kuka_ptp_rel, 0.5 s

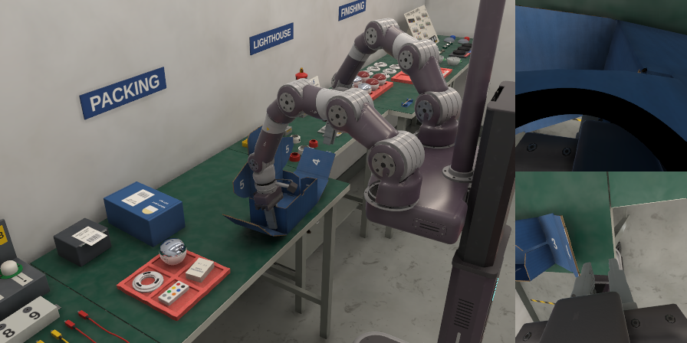R joints 27 37 26 82 25 42 -47, 462 -324 147, 6 29 -96, 1 -96 -29, 22. L joints -11 58 21 76 4 35 9, 450 103 26, -19 0 -98, 1 -100 0, 7. Torso joints 774. Base. Camera -229 1212 911, 49 -74 -47, -84 -54 -3

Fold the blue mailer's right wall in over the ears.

R: PTP_REL {A1 -0.70, A2 4.72, A3 0.99, A4 -3.09, A5 1.73, A6 -2.10, A7 -1.90}
L: GRIP(7.0)
